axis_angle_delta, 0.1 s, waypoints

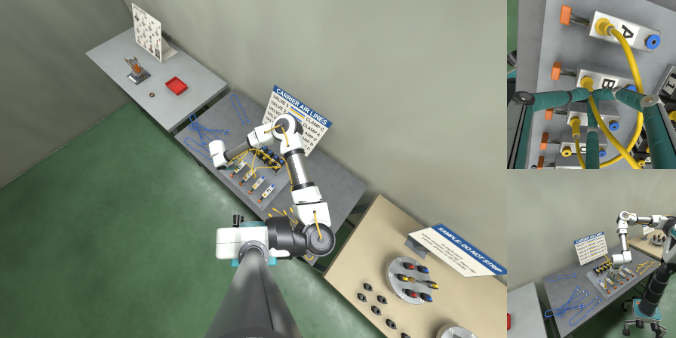R 451 96 99, 6 -22 -97, 50 -84 22, 2, tips 0 -10 199, 5 4 199, -4 4 199. Base. Head -2 69. Camera 30 -5 1143, 36 -1 -93, -4 -100 0

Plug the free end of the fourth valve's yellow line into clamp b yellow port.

position: -0.1 -0.2 -1.0; rotation: -0.36 0.93 -0.06 0.3; gripper: 2.0; thumb: 0.0 1.7 -0.6; index: -2.3 -1.5 -1.2; middle: 2.2 -1.4 -1.1
base: 0.0 0.0 0.0
